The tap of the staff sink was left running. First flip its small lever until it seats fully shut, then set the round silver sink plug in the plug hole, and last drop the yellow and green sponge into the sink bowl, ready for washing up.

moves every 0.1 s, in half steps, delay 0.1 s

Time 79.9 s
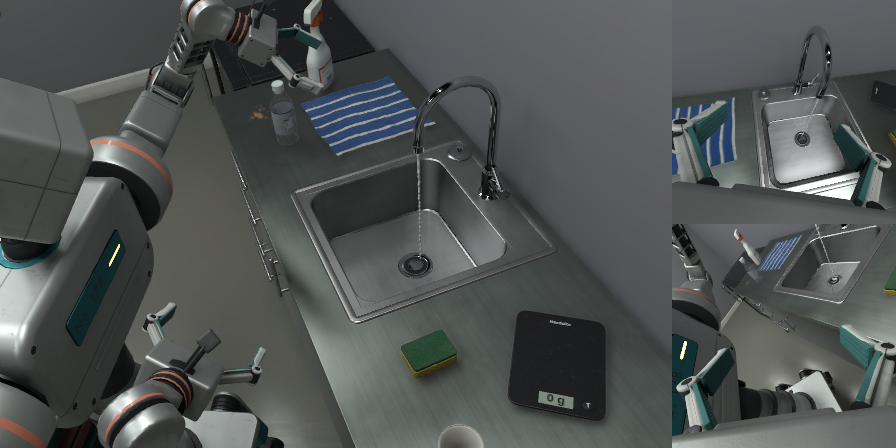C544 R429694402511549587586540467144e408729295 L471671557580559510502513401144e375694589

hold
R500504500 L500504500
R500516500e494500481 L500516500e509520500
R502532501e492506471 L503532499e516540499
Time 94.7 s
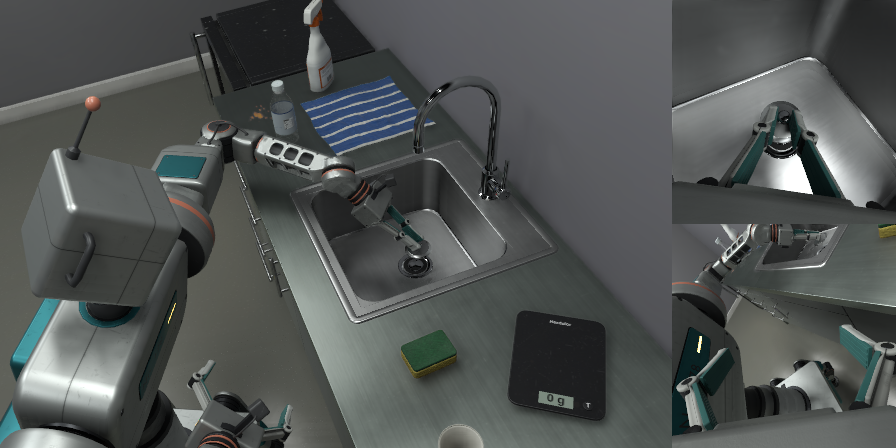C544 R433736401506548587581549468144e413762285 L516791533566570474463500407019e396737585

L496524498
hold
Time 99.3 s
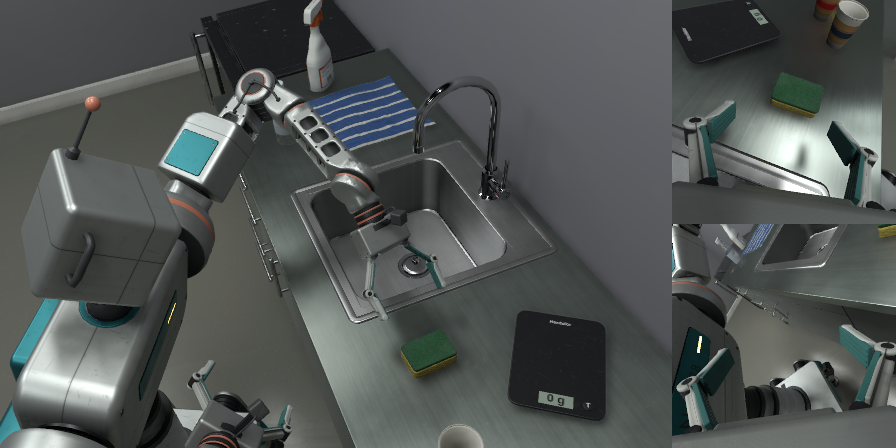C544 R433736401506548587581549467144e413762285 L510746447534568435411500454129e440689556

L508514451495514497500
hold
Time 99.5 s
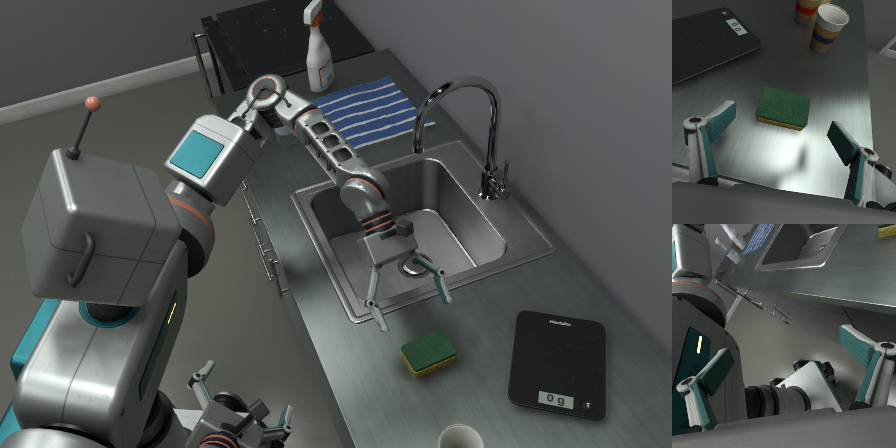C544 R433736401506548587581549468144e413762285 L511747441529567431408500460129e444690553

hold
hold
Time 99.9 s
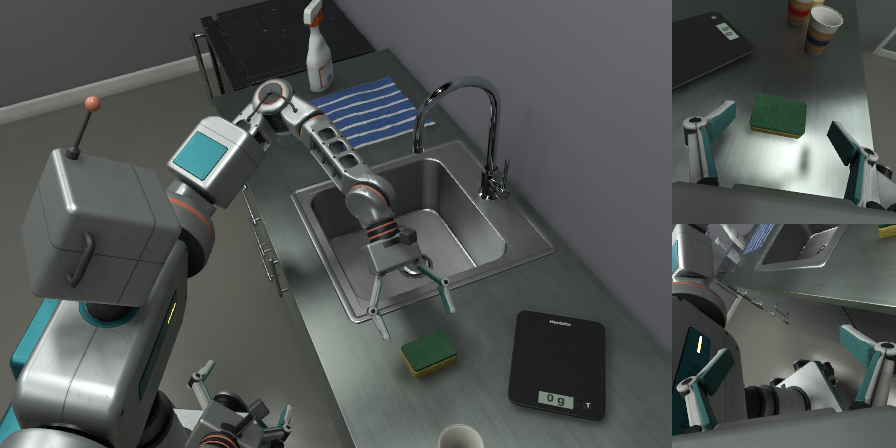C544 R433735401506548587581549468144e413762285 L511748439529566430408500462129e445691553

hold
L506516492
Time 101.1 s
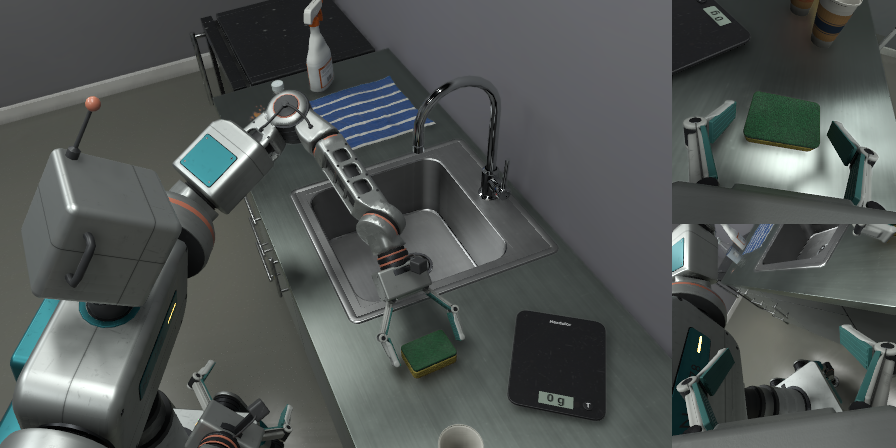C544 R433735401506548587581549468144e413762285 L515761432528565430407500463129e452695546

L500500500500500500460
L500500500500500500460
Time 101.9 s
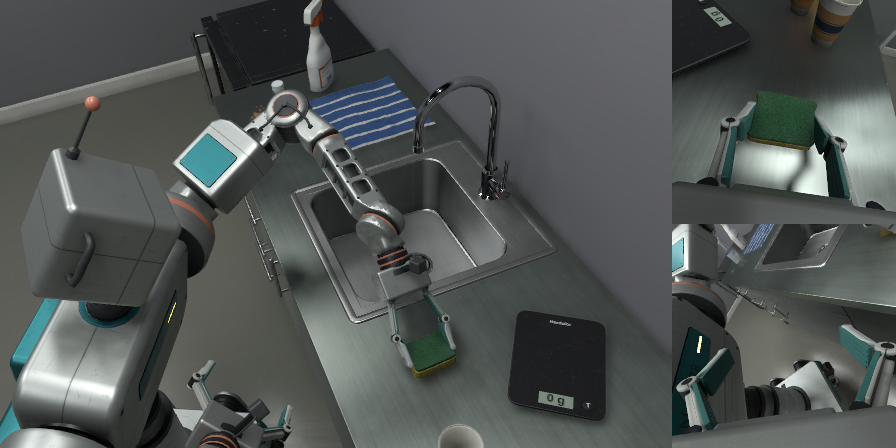C544 R433736401506548587581549468144e413762285 L515761432529565430407500463078e452694546

L500480500
L500458500
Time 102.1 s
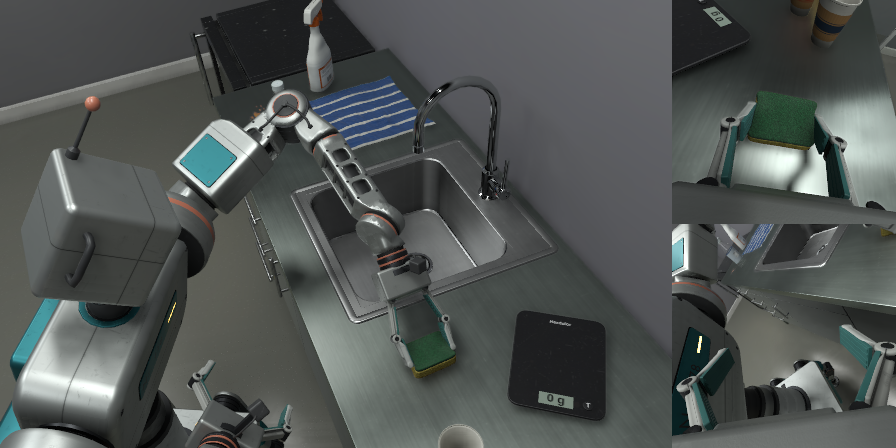C544 R433736401506548587581549468144e413762285 L515761432529565430407500463078e452694546

L500438500
L500432500e487480505
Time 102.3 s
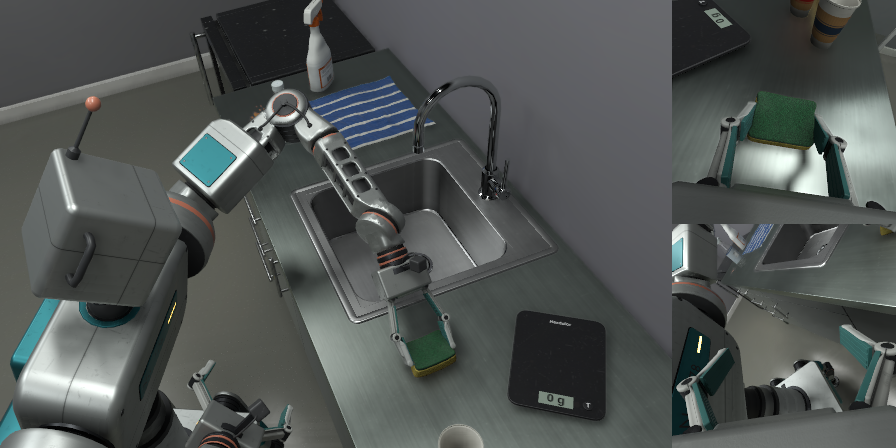C544 R433736401506548587581549468144e413762285 L515759432528566430407500463078e451693546

L500452500e492488503
L501472498e497496501
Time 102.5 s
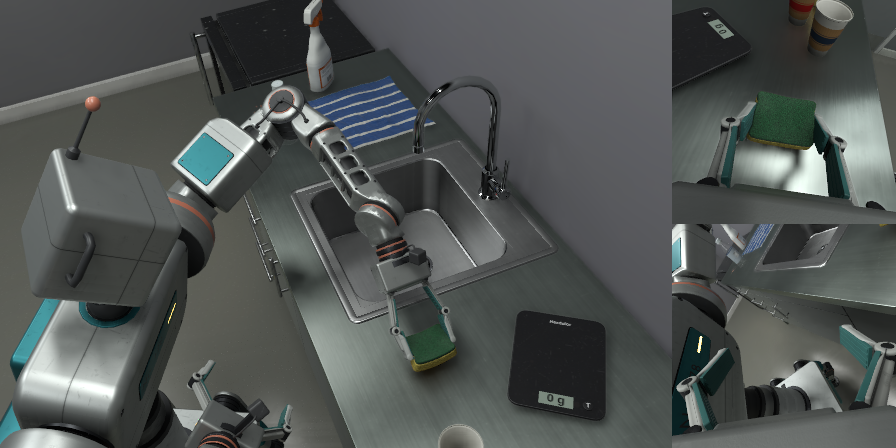C544 R433735401506548587581549468144e413762285 L515752432529565430407500463078e450691546

hold
hold
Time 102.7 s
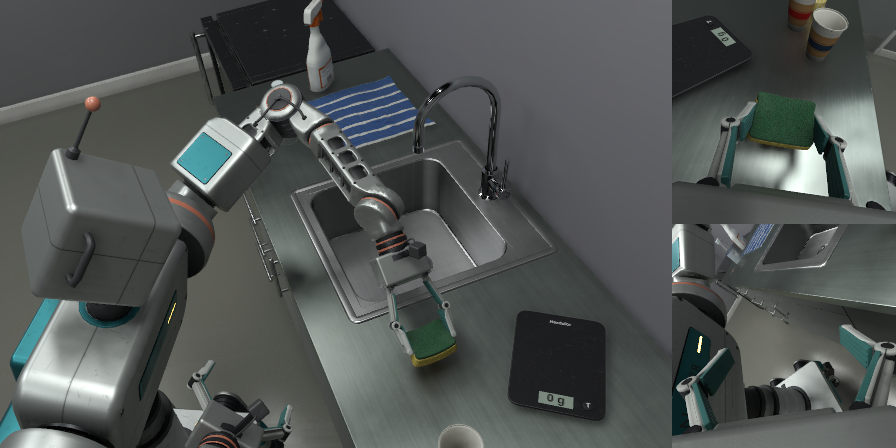C544 R433736401506548587581549468144e413762285 L515750432528566430407500463078e450691546

hold
hold
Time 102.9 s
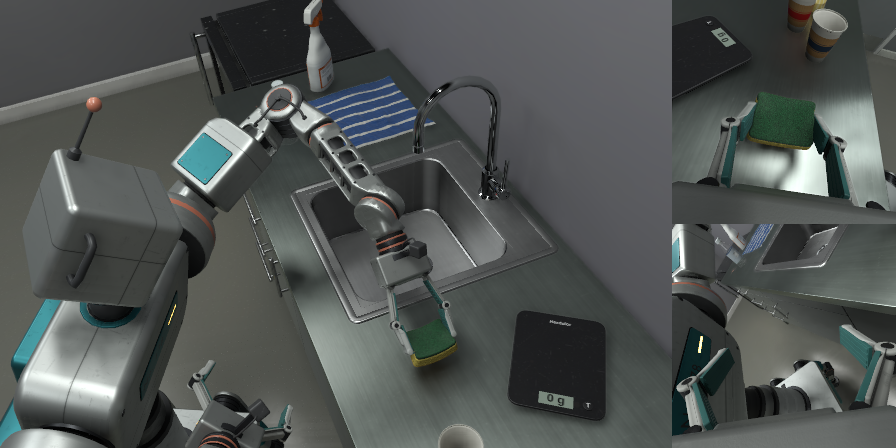C544 R433736401506548587581549468144e414762285 L515750432528566430407500463078e450691546

L503502526500492500500
L509502555502484501500
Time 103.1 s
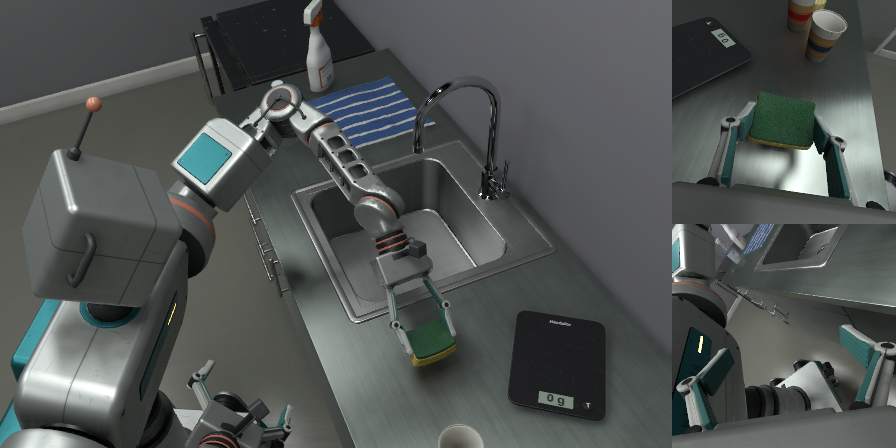C544 R433735401506548587581549468144e414762285 L515750432528566430407500463078e450691546

L513502591504472502500
L516502617504464502500
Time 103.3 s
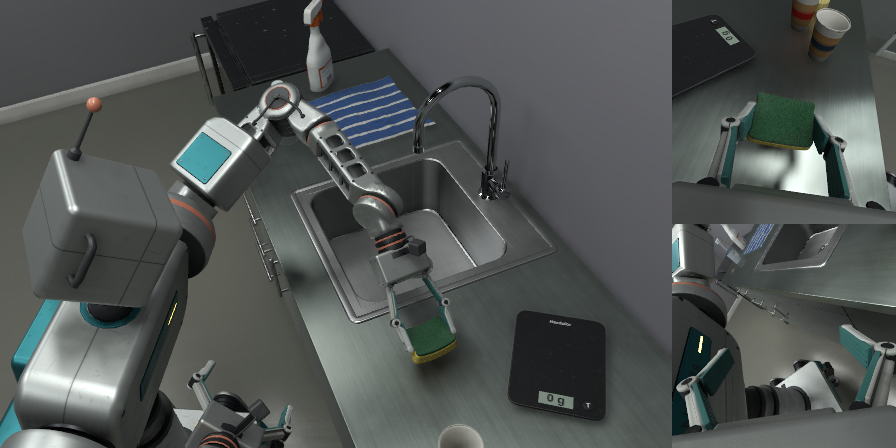C544 R433736401506548587581549468144e414762285 L516750437532566432409500458078e446689550

L516504630505460504500e430476557
L517504639503458504500e427484558
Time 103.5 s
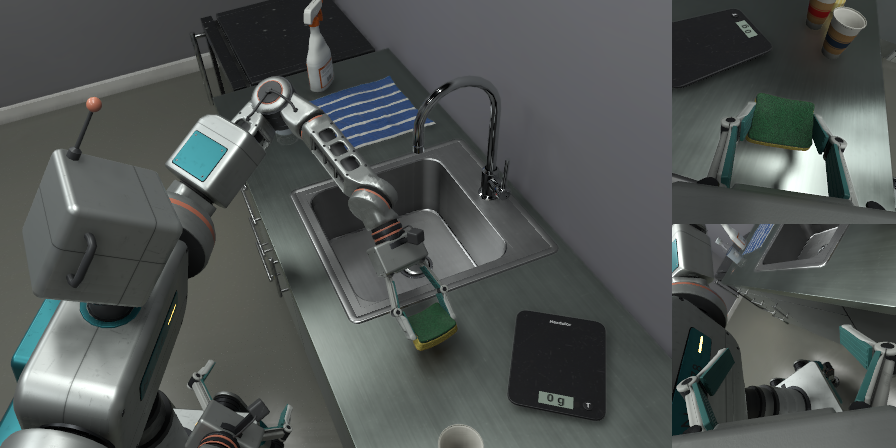C544 R433735401506548587581549468144e413762285 L517750446538567436414501449078e440687554

L513506642503456504500e425490559
L508508644504454502500e421492557
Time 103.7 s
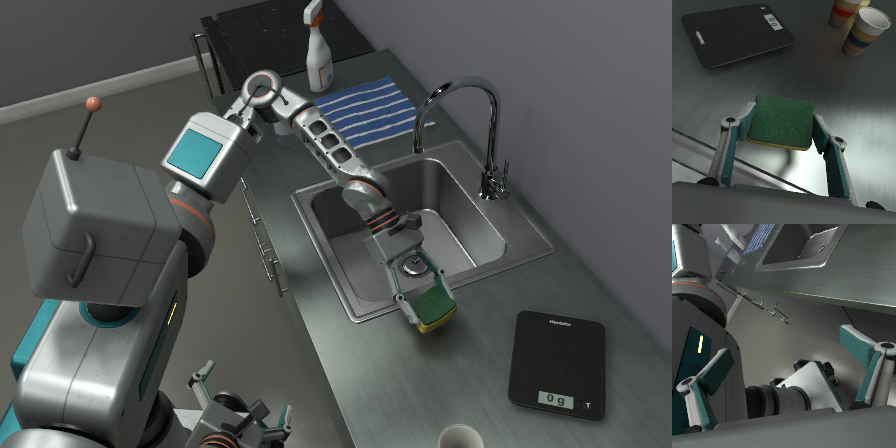C544 R433735401506548587581549468144e413762285 L518750457545567441420500439078e434686560

L501512643502452501500e421504557
L497516643502452501500
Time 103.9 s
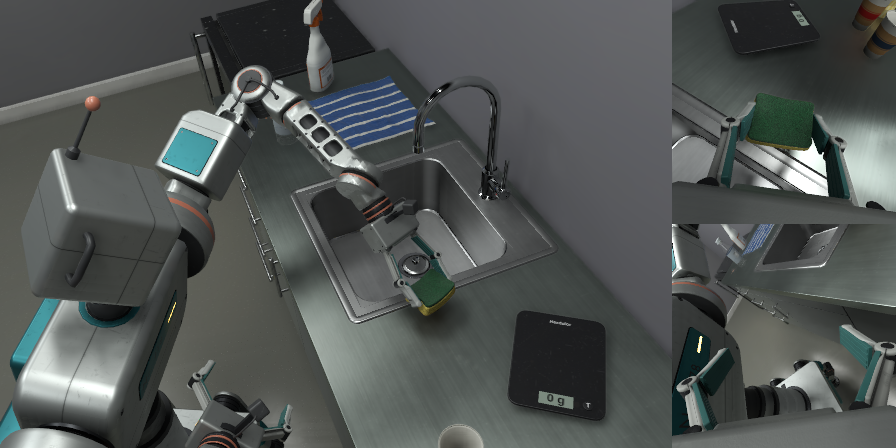C544 R433736401506548587581549468144e413762285 L519751466550568446427500432078e431686562

L495530638500452500500
L499546631501454498500
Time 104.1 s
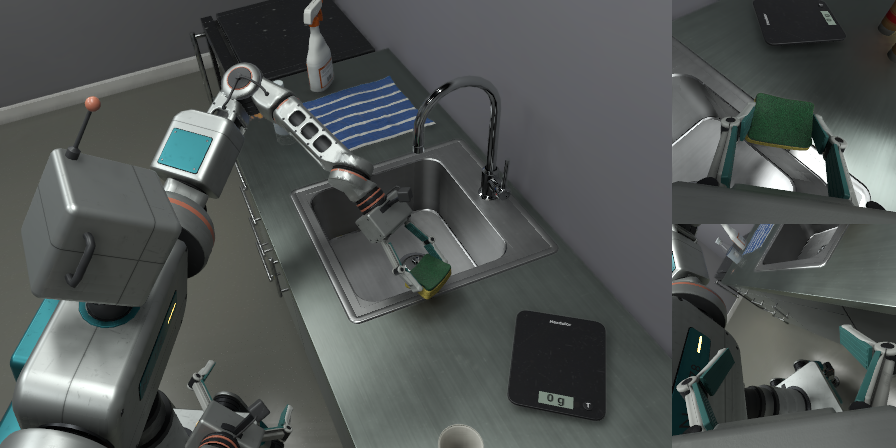C544 R433736401506548587581549468144e413762285 L519752481558568455439500421078e422688569

L508570615501460498500
L521590599502464501500
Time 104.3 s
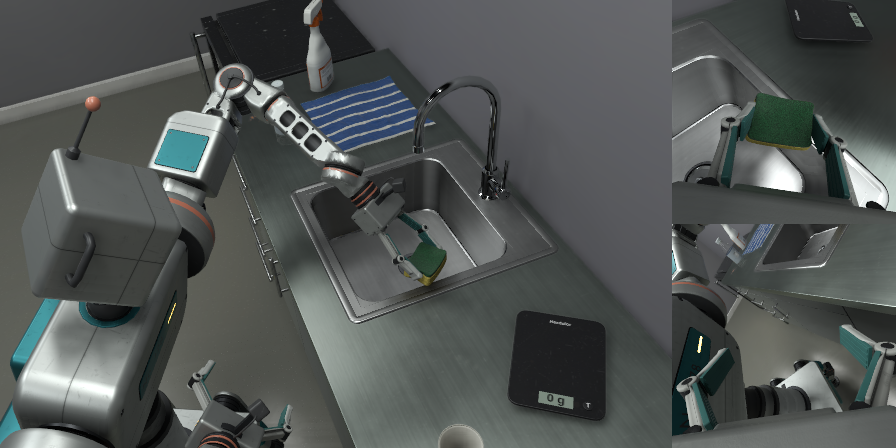C544 R433736401506548587581549468144e413762285 L518756491563567462449500414078e417692573

L532610576501472503500
L539622557503478504500
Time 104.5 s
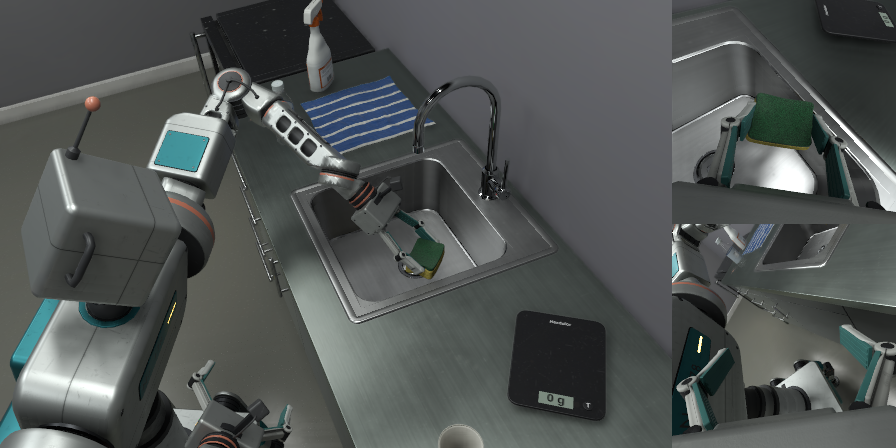C544 R433736401506548587581549468144e413762285 L520763499567568468457500410078e418696575

L542628543504484502500
L539630535504486502500
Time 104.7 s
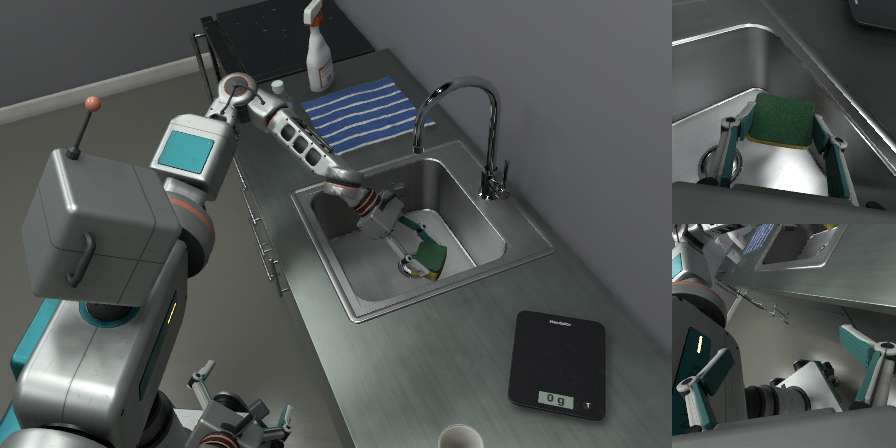C544 R433736401506548587581549468144e413762285 L524773503568568473463500407078e422700574

L532628527502490501500
L523620518
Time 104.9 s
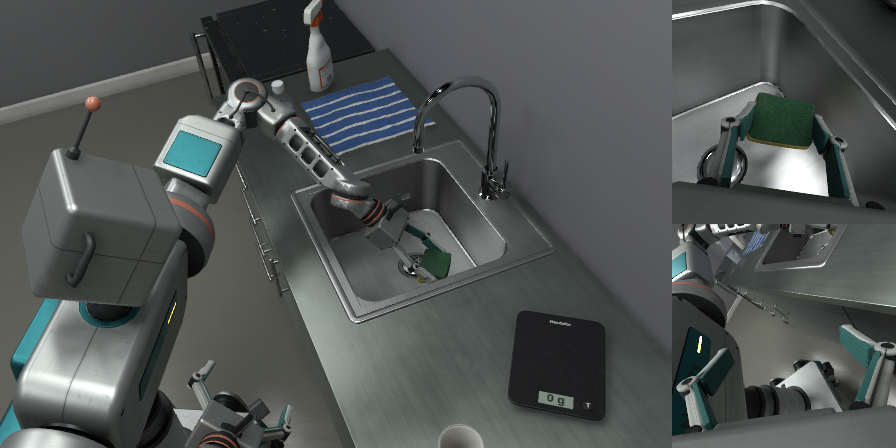C544 R433736401506548587581549468144e413762285 L527784506568569476466500406078e426704573

L514598511500496500500
L506572505
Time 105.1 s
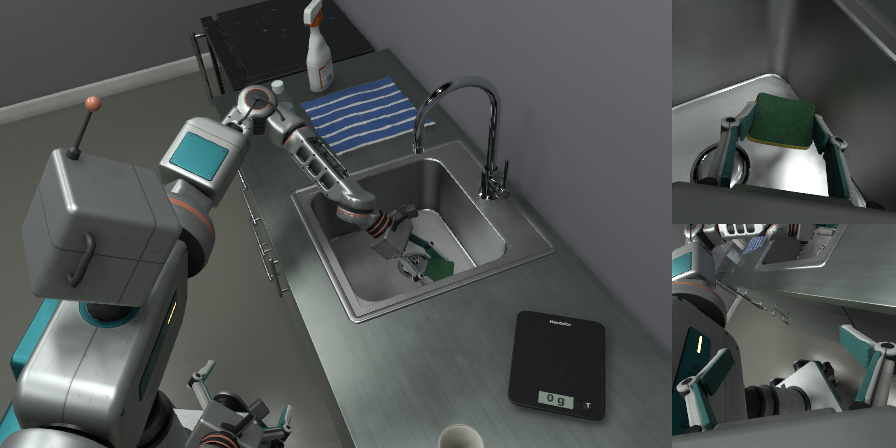C544 R433736401506548587581549467144e413762285 L529794507568569477468500405078e430709572

L503542504
hold
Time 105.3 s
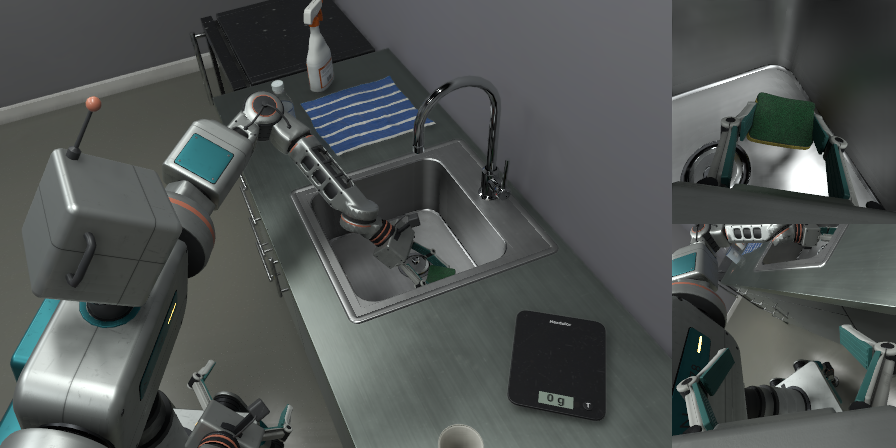C544 R433736401506548587581549468144e413762285 L529799508568569477468500405078e431712572

hold
L500502500
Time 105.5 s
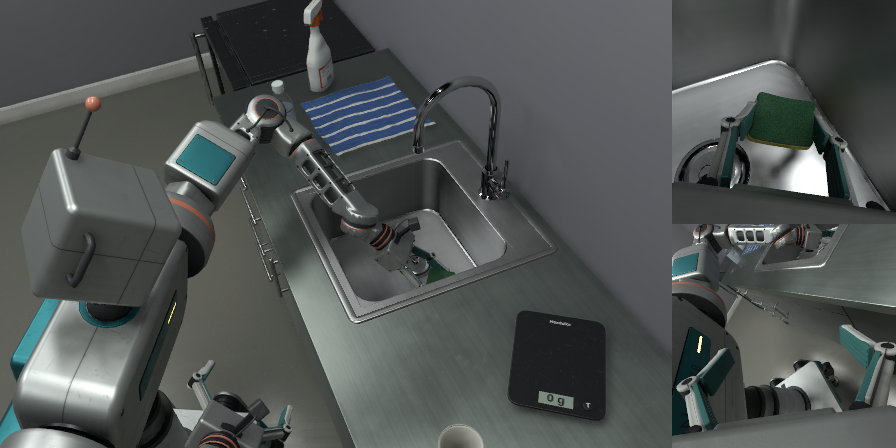C544 R433735401506548587581549468144e413762285 L529801508569569478469500405078e431712572

hold
hold
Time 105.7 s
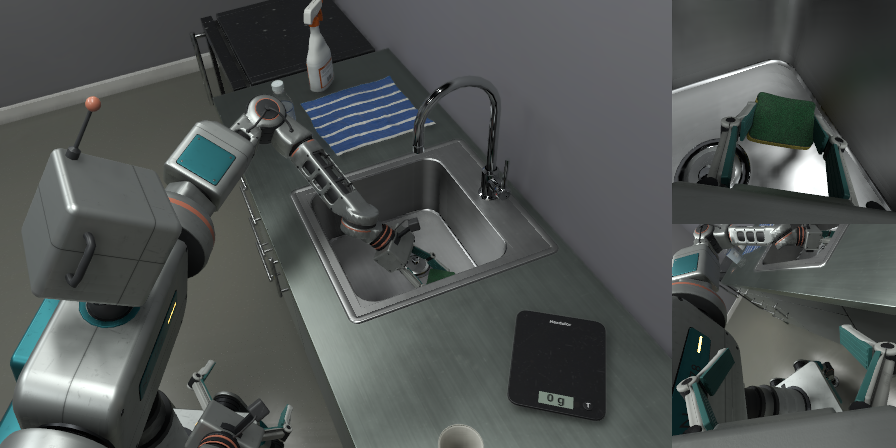C544 R433736401506548587581549468144e413762285 L529801508569569478469500405078e431712572

L500500500500500500538
hold
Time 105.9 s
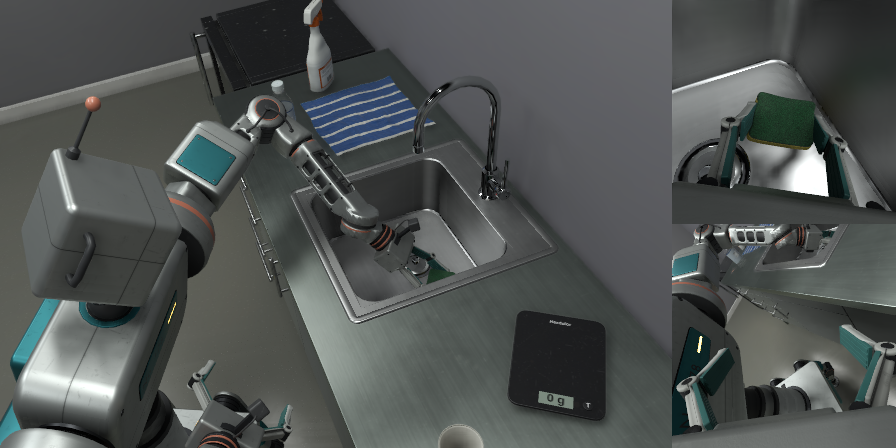C544 R433736401506548587581549468144e413762285 L529801508569569478469500405078e431712572

hold
hold
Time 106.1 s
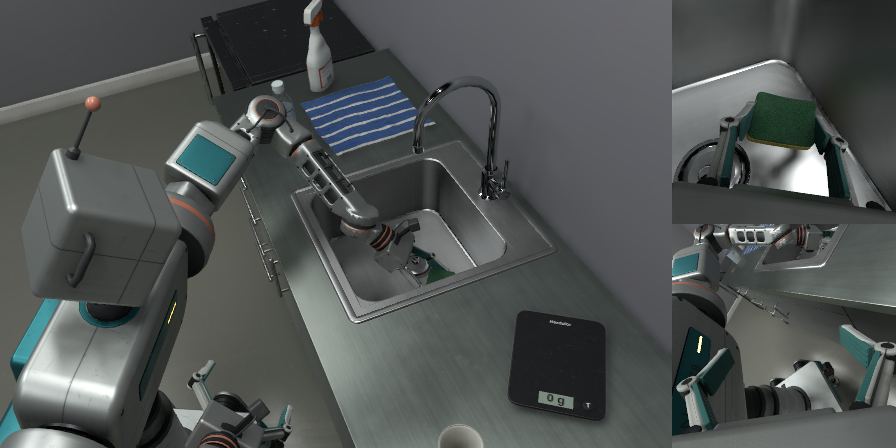C544 R433736401506548587581549468144e413762285 L529801508569569478469500405087e431712572

hold
hold
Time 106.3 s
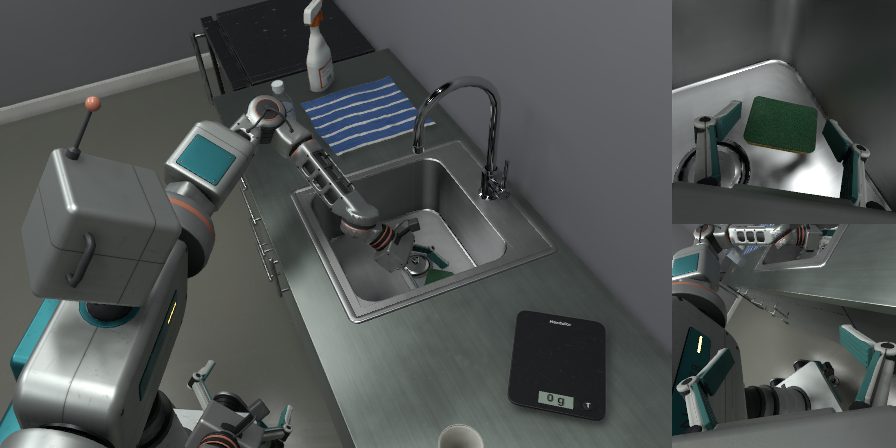C544 R433736401506548587581549468144e413762285 L529801508569569478469500405116e431712572

L497486501
L493460501
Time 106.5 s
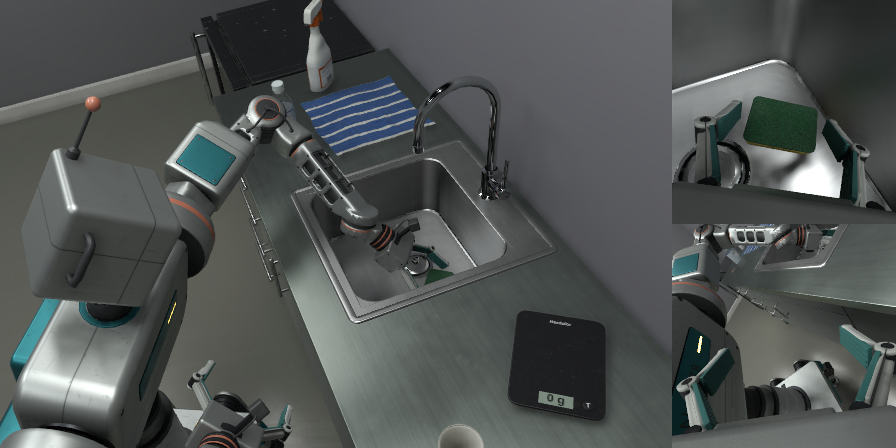C544 R433736401506548587581549468144e413762285 L529801508569569478469500405116e431712572

L487426500499500502500
L480392499
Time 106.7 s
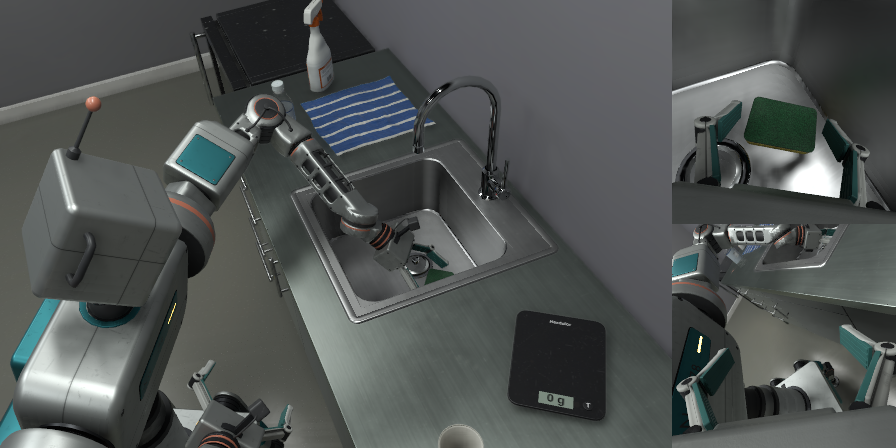C544 R433736401506548587581549468144e413762285 L529798508569569478469500405116e429710573

L475372497
L470362494
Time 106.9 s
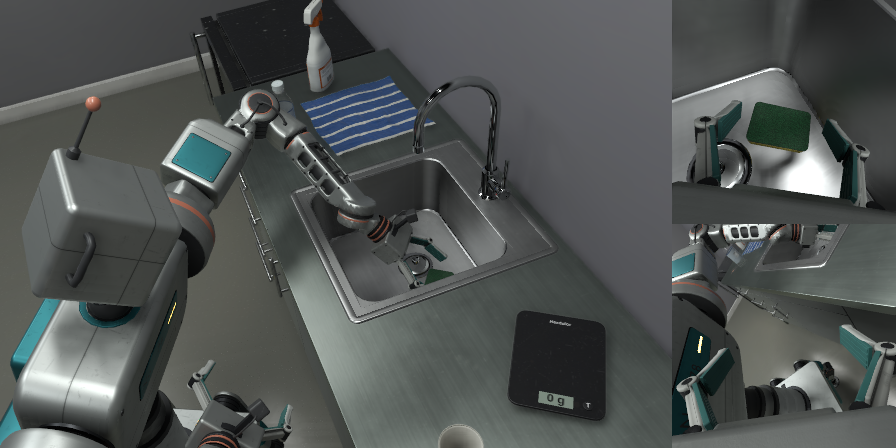C544 R433735401506548587581549468144e413762285 L528791508569569477469500405116e427708573

L466360492
L466360492e445448509
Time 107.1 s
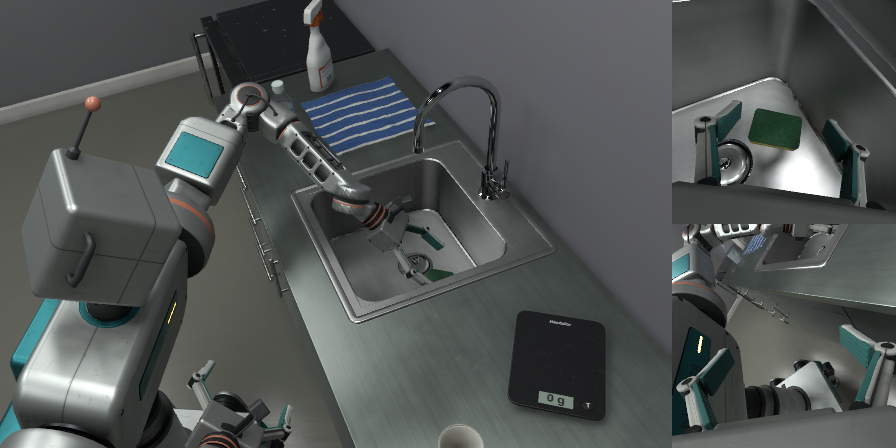C544 R433736401506548587581549468144e413762285 L525780508568569477469500405116e422703575

L468372493
L472394493
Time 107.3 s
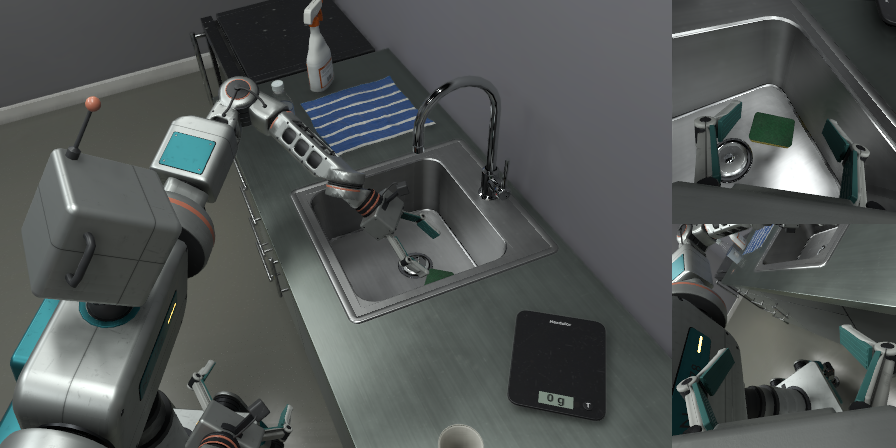C544 R433736401506548587581549468144e413762285 L523769507568569477469500405116e417700576

L480428495
L488460497
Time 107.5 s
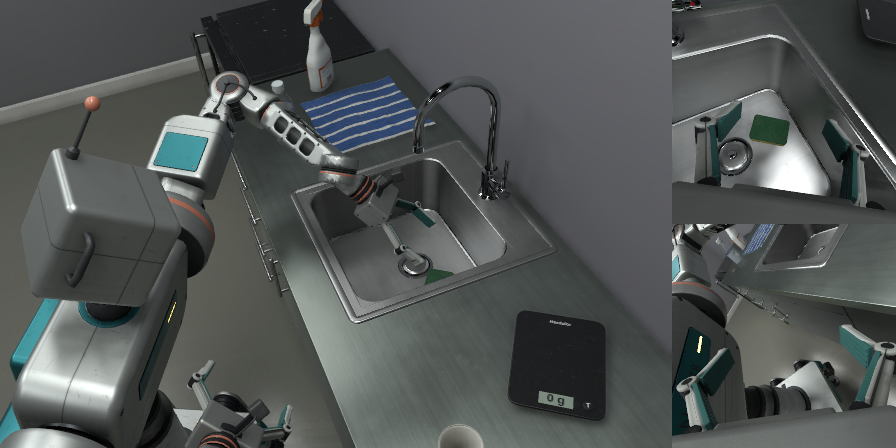C544 R433735401506548587581549468144e413762285 L520758507568569477469500405116e413695577

hold
L500494500500498500500
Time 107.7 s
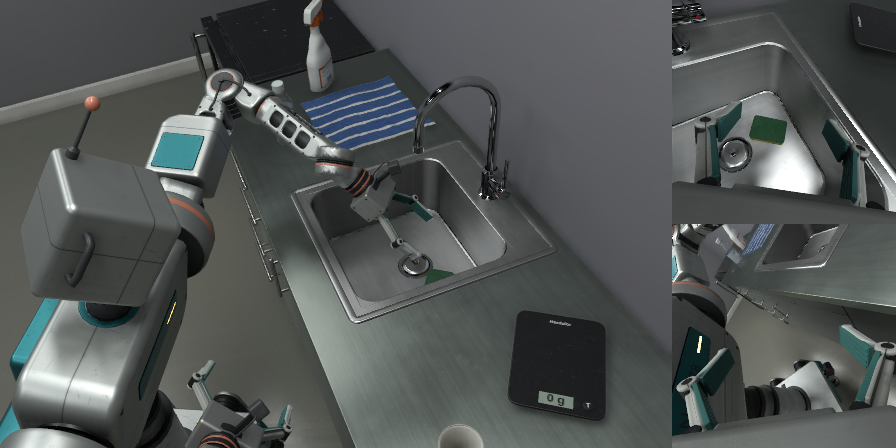C544 R433736401506548587581549468144e413762285 L519755506568570477469500405116e412695576

hold
hold
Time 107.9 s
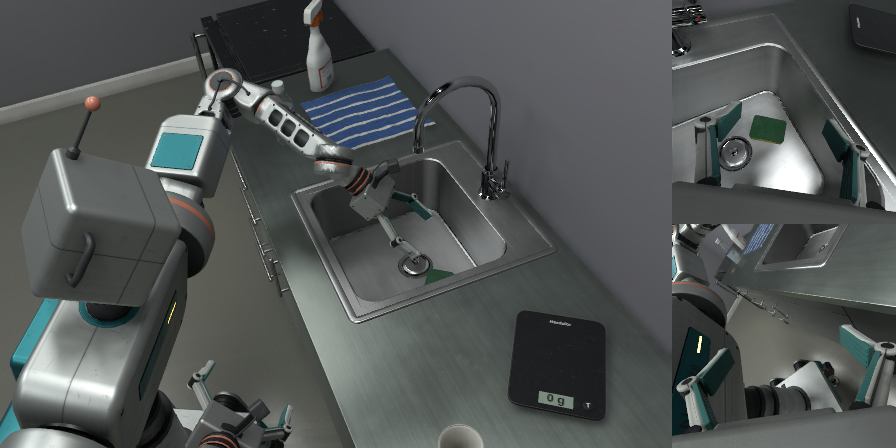C544 R433736401506548587581549468144e413762285 L519754506568570477469500405116e412695576

hold
hold
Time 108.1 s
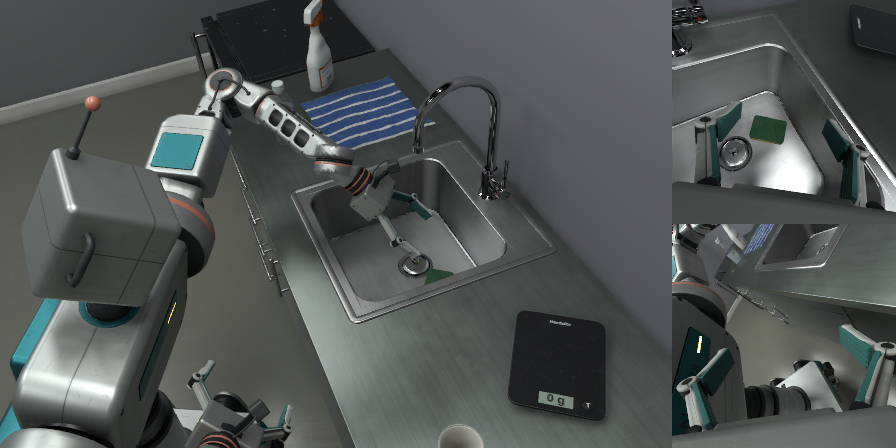C544 R433736401506548587581549468144e413762285 L519754506568570478469500405116e412694576

hold
hold
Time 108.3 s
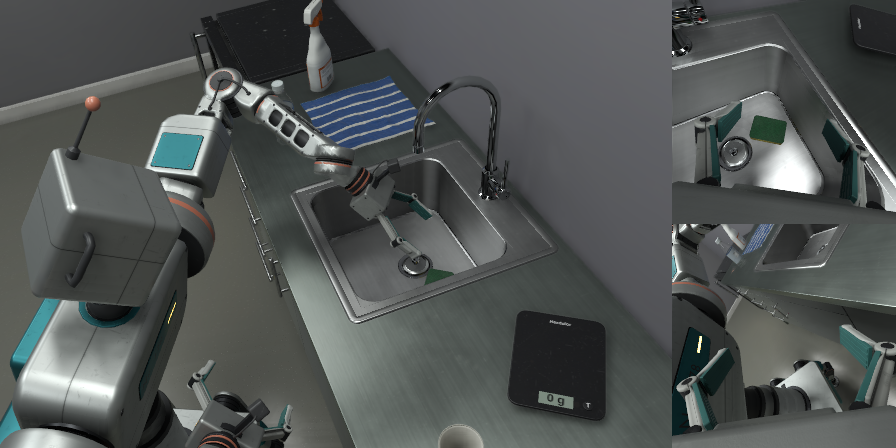C544 R433736401506548587581549468144e413762285 L519754506568570478469500405116e412694576

hold
hold
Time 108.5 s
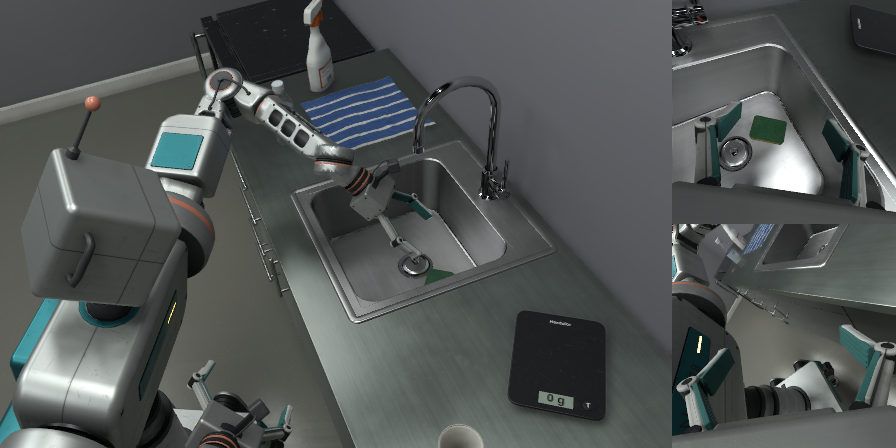C544 R433736401506548587581549468144e413762285 L519754506568570478469500405116e412694576

hold
hold
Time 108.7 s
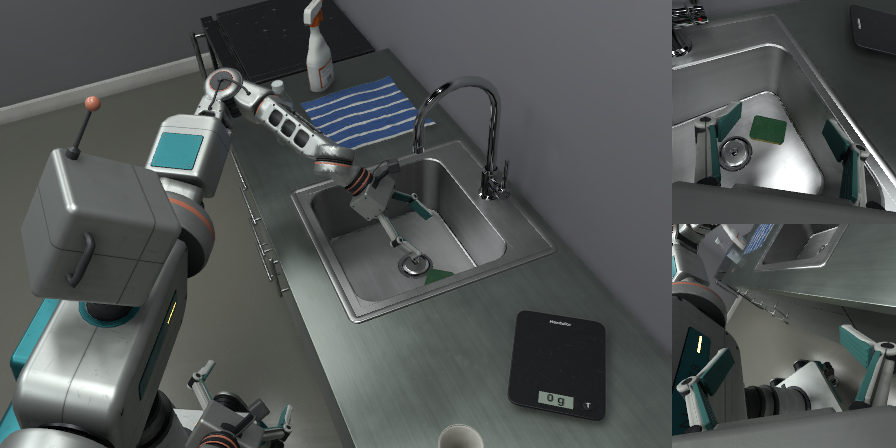C544 R433736401506548587581549468144e413762285 L519754506568570478469500405116e412694576

hold
hold
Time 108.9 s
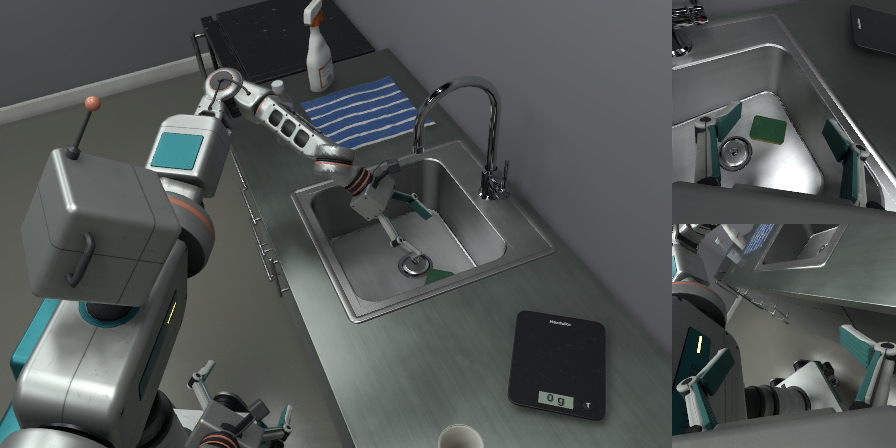C544 R433736401506548587581549468144e413762285 L519754506568570478469500405116e412694576

hold
hold
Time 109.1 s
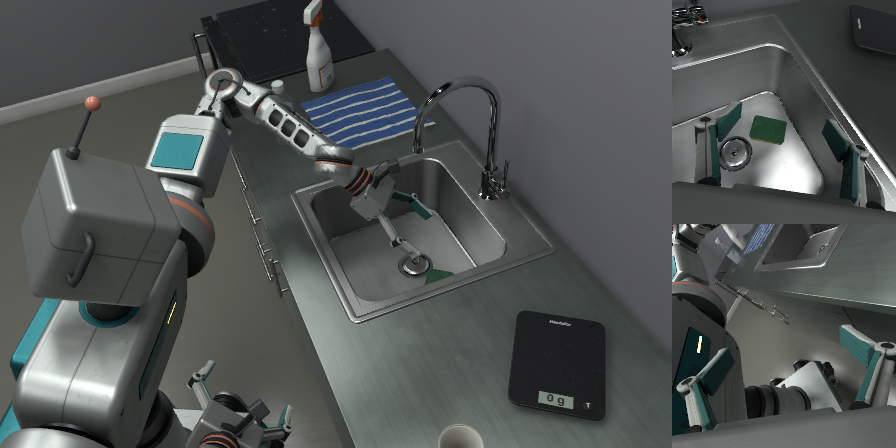C544 R433736401506548587581549468144e413762285 L519754506568570478469500405116e412694576

hold
hold
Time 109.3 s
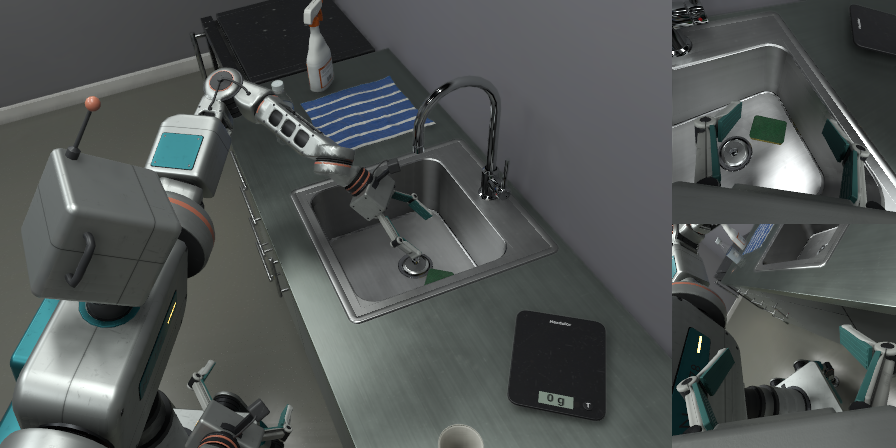C544 R433736401506548587581549468144e413762285 L519754506568570478469500405116e412694576

done
